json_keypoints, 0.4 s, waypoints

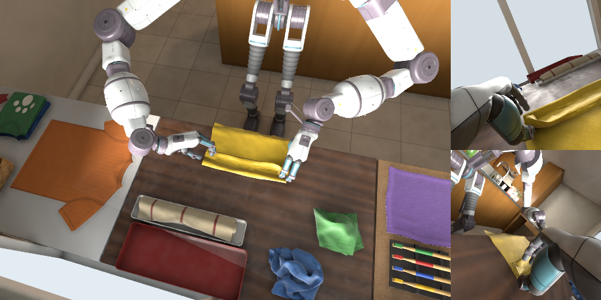R 670 -153 819, -4 46 -89, -45 78 43, 35, tips 21 30 153, 30 86 155, 6 86 154. L 666 166 816, 40 -20 -90, -91 0 -41, 35, tips 21 -30 153, 30 -86 155, 6 -85 155. Base. Camera 1101 118 1812, -42 -17 -89, -26 96 -7
{"right": {"points": [674.1, -208.1, 925.4, 682.3, -174.1, 807.4, 657.4, -131.1, 830.9], "thumb": [21.3, 30.4, 153.3], "index": [29.9, 85.6, 154.7], "middle": [6.0, 85.8, 154.5]}, "left": {"points": [618.0, 190.0, 923.5, 640.5, 165.7, 804.9, 691.1, 166.0, 827.3], "thumb": [21.5, -30.0, 153.3], "index": [29.9, -86.1, 154.6], "middle": [5.7, -85.5, 154.7]}, "base": [0.0, 0.0, 0.000]}

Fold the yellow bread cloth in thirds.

{"right": {"points": [672.5, -209.1, 926.6, 680.6, -174.9, 808.7, 655.9, -132.2, 832.0], "thumb": [21.2, 30.5, 153.3], "index": [29.9, 86.2, 154.9], "middle": [5.9, 86.4, 154.3]}, "left": {"points": [616.6, 190.2, 925.2, 639.1, 165.9, 806.6, 689.5, 166.2, 828.9], "thumb": [21.4, -30.1, 153.3], "index": [29.8, -86.0, 154.6], "middle": [5.7, -85.4, 154.7]}, "base": [-0.1, 0.0, 0.000]}
